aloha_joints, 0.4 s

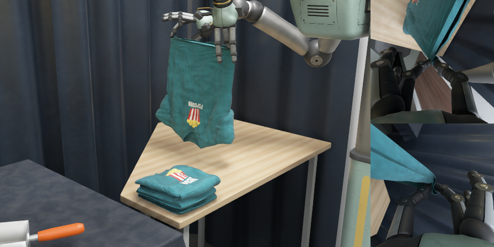R joints 27 17 -31 115 -41 -53 44, 620 37 1178, 72 54 -44, 24 39 89, 0, tips 0 -8 145, 23 77 145, 0 8 148, -23 78 145. L joints 91 49 -82 142 -66 0 -64, 371 49 1176, 9 -49 -87, 35 -80 49, 0, tips 0 10 145, 23 -78 145, 0 -6 149, -23 -77 146. Torso joints 894. Base. Camera -479 1261 1353, 62 -73 -29, -76 -65 1
[1.595, 0.864, -1.433, 2.474, -1.153, 0.003, -1.120, 0.00, 0.000, 0.010, 0.145, 0.023, -0.078, 0.145, 0.000, -0.006, 0.149, -0.023, -0.077, 0.146, 0.470, 0.292, -0.533, 2.008, -0.707, -0.924, 0.772, 0.00, 0.000, -0.008, 0.145, 0.023, 0.077, 0.145, 0.000, 0.008, 0.148, -0.023, 0.078, 0.145, 0.894, 0.000, 0.000, 0.000]

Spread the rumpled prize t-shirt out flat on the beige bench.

[1.596, 0.864, -1.433, 2.474, -1.153, 0.004, -1.119, 0.00, 0.000, -0.004, 0.138, 0.023, -0.079, 0.145, 0.000, 0.018, 0.135, -0.023, -0.077, 0.146, 0.470, 0.293, -0.534, 2.008, -0.705, -0.923, 0.770, 0.00, 0.000, 0.021, 0.127, 0.023, 0.078, 0.145, 0.000, -0.035, 0.116, -0.023, 0.078, 0.145, 0.894, 0.000, 0.000, 0.000]
